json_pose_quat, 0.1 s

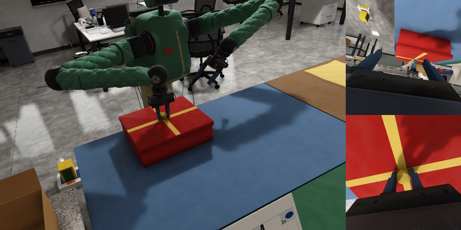R 630 -455 123, 0 0 -100, -21 -98 0, 33. L 575 -141 188, -16 -72 -67, 97 -22 0, 110. Camera 1487 -993 761, -70 48 -53, 62 78 -10
{"right": {"position": [0.630, -0.455, 0.123], "rotation": [0.001, 0.995, -0.103, 0.001], "gripper": 0.033}, "left": {"position": [0.575, -0.141, 0.188], "rotation": [0.255, 0.715, 0.569, -0.316], "gripper": 0.110}}

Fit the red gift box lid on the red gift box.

{"right": {"position": [0.630, -0.456, 0.119], "gripper": 0.000}, "left": {"position": [0.575, -0.140, 0.188]}}
